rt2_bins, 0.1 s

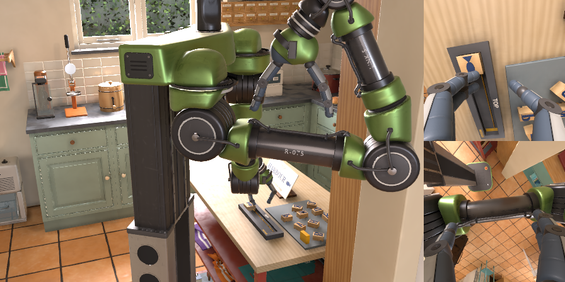R 263 -216 1559, 0 0 -100, 100 0 0, 126, tips 0 -75 146, 12 74 147, -12 74 147. L 68 678 877, -2 -2 -100, 94 35 -3, 51, tips 0 34 145, 12 -34 146, -12 -34 146. Base. Camera 342 -1083 1791, -26 91 -33, 96 27 -1

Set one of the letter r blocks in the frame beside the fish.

0 128 128 128 128 128 128 0 128 128 128 128 128 128 128 128 128 148 127 128 128 127 103 152 128 128 128 128 128 128 128 128 128 128 128 128
